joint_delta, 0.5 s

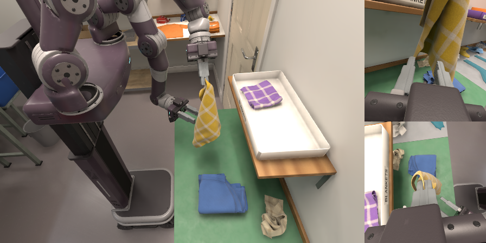R joints -36 32 23 85 144 -67 -37, 427 -76 1246, 6 -63 -78, -100 -9 0, 2. L joints -25 70 78 45 -15 -101 -3, 396 -32 1031, 77 -64 -3, -64 -77 0, 36. Torso joints 985. Base. Camera 371 -630 1653, -4 68 -73, 100 -2 -7

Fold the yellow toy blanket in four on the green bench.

R498501499499501499500499 L501499501501498501499500 B500500500
